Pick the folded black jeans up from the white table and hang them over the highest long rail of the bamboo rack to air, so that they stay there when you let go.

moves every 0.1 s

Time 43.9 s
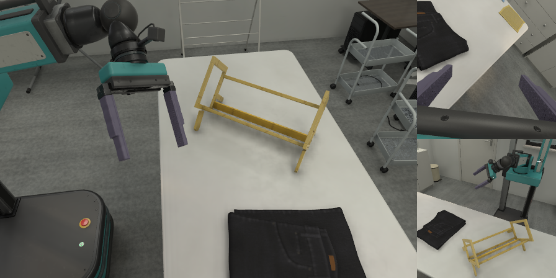C546 R471609347526563427431460440128e428570397

hold
R504502499501501499500
R509505498503503498496
R518511496506505496500
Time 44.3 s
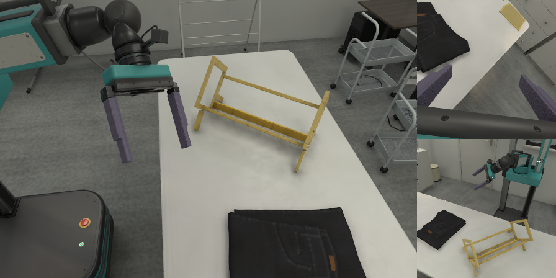C546 R474611346526565428428463441128e430570396

R527517494509508493492
R533521492510510491500
R535523491511512491497
R536524490512512491500
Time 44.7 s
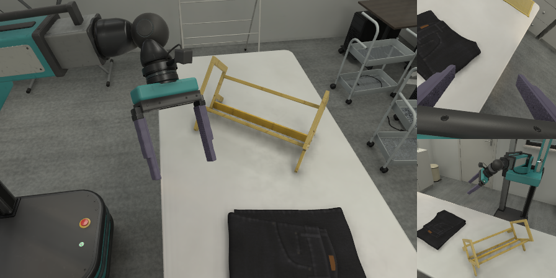C546 R487620342523572434416481449117e444573390

R536524489512512490497
R534525489512512490500
R533525488511513491500
R532524487511513492500
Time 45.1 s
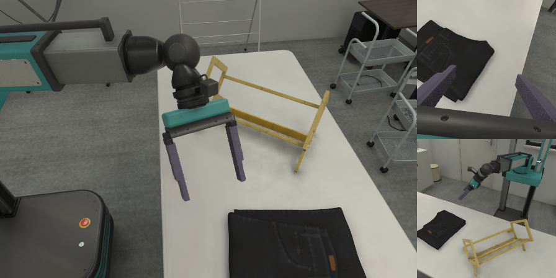C546 R502630337522579442407500464114e460577381

R532525486511513492500
R531525486511513492500
R530525485511514492497
R529524485510514492497
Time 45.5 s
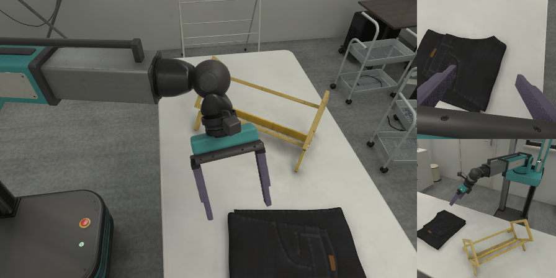C546 R515641331521585451402515485114e474582370

R528523484510513492500
R523519487508511494497
R515514491506508496497
R508507496503504498500
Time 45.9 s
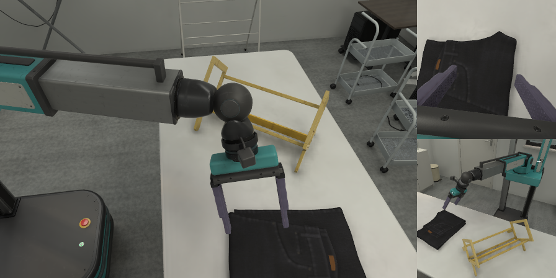C546 R523648326521588457403524502111e484587361

R503502498501501499500
hold
hold
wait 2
R499505500
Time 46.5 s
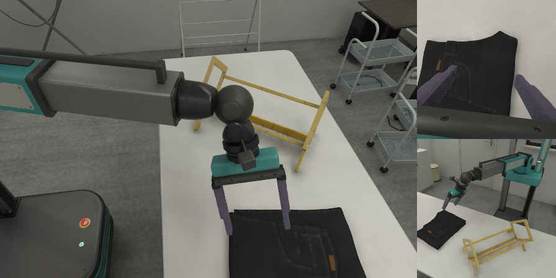C546 R523649326521588457403524502111e484587360

R499512500500500501500
R498523500
R496533499500500502500
R495539499500500502500
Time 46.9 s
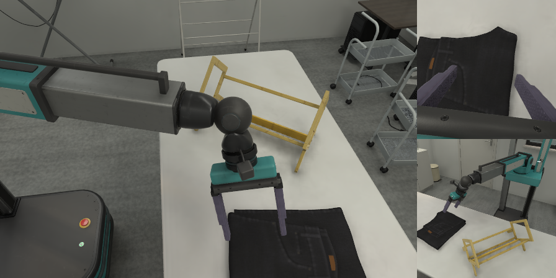C546 R522657326520588457403523502111e484595360

R496539499500500502500
R497536499500500502500
R497532499
R498526500
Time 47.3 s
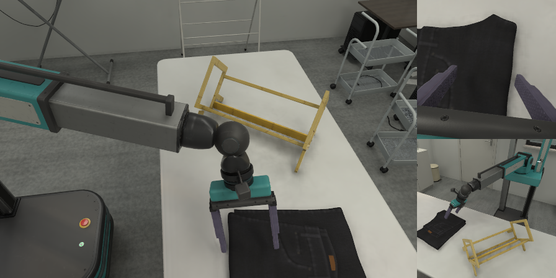C546 R521673325517589457402520502111e484608360

R499520500500500501460
R500513500500500501460
R501509500500500500460
R504505500
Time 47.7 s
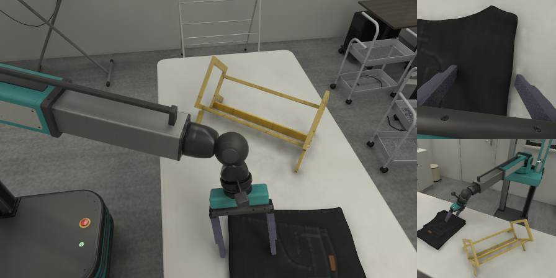C546 R521679325517589457402519502103e485613360

R508503500500500500460
R510503500500500500490
R511503500500500500490
R511503500500500500490
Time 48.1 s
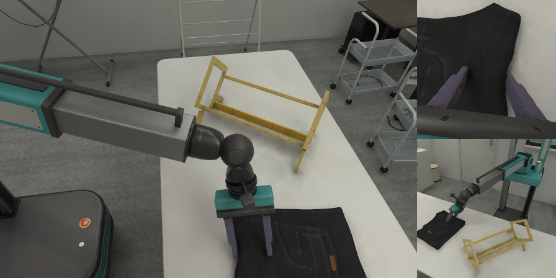C546 R524680325517589457402519502066e488615360

R511503500500500500490
R509504500500500500490
R507504500501500500490
R505502501501500500490
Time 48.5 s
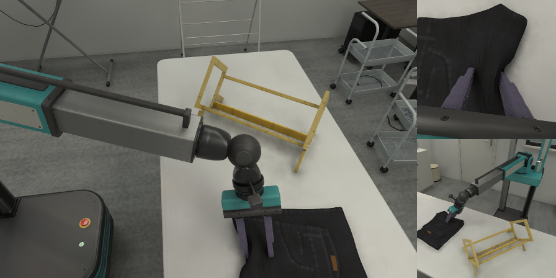C546 R528681325516589457402519502047e492615360

R504500501500500500490
R503501501500500500490
R502502500500500500490
R502502500501499499490
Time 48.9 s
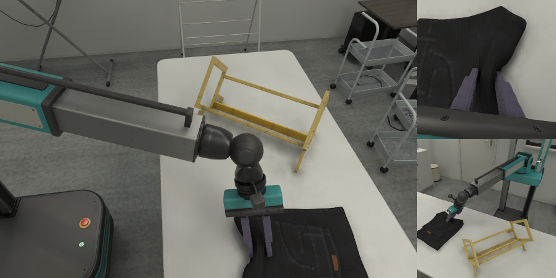C546 R528680325516589457402519503032e493614360

R502503500501499500490
R501503500500500500490
R501504501500500500490
R501505501500500500490
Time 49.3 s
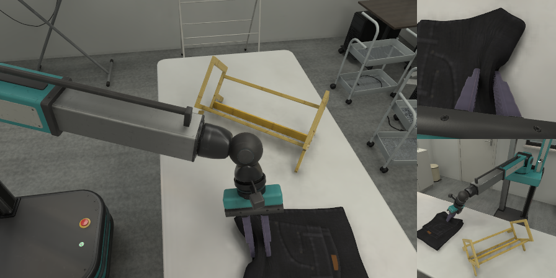C546 R528679325517589457402520503025e492614360

R501506500501499501490
R501506500501499501490
R501506500501499500490
hold
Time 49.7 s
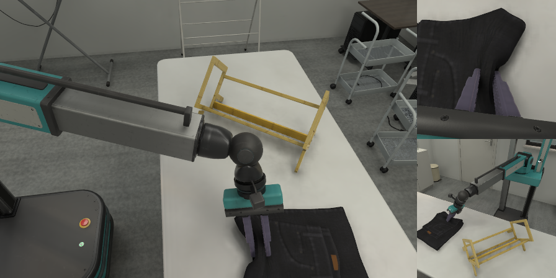C546 R528679325517589457402520502024e492614360

R501506500500500501500
hold
hold
hold
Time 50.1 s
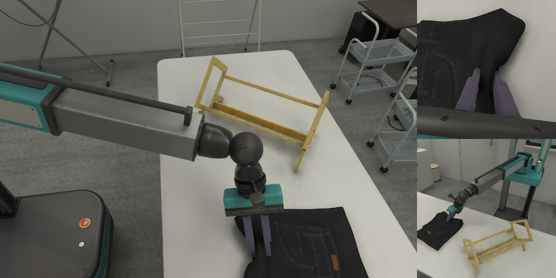C546 R529679325517589457402520503024e493614360

R501502500
R502497500
R503488500
R504479501
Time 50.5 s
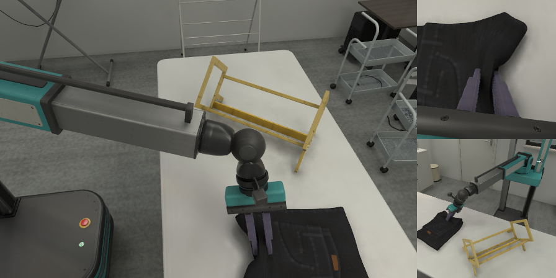C546 R530675325517589457402520503021e493611360

R504470502500498500490
R504462505500497500490
R503456510500494501490
R502453515500492501500
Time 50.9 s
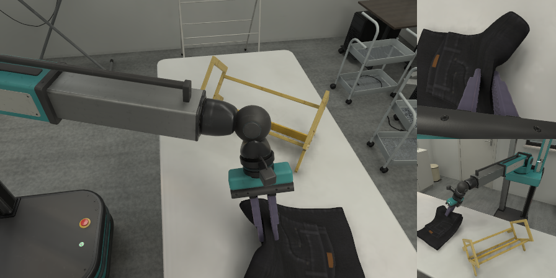C546 R531660328518589458402519497020e494598361

R501452520500488501500
R500451524500486501500
R500450526500485500500
R500450527500485500500
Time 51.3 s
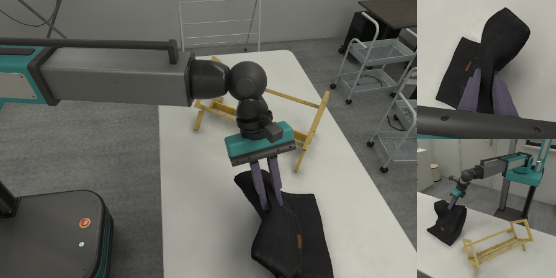C546 R531640338525589462404518478020e490581367

R500450527499484501500
R499450527499484501500
R497452529500484501500
R494454532500484500500
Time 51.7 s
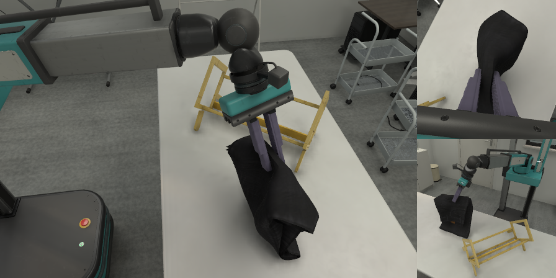C546 R531620350531589468411516457020e485563374

R490457535500483500500
R486460538500482500500
R484461540500481501500
R483462541499481500500
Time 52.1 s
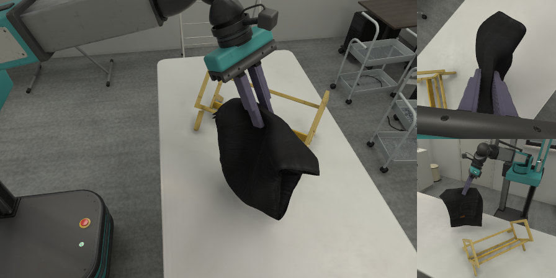C546 R525603366538590477425515436020e476549382

R483462541499481500500
R482463540500481500500
R484466536500483500500
R486472531500485500500
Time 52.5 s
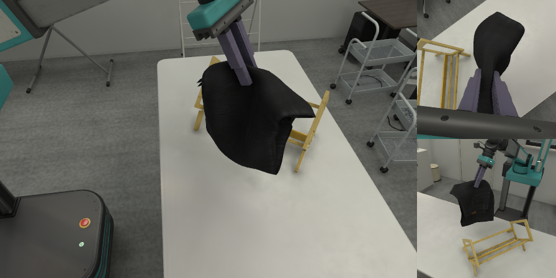C546 R519589382542590486443514419019e466536391

R491479523500489500500
R494486514500493500500
R497493507
hold
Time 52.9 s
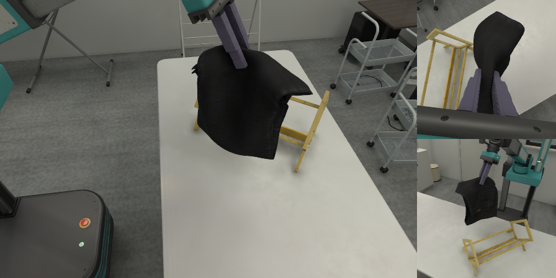C546 R517585387543590489450514414019e463532394

R500498500500499500500
hold
hold
R499498500
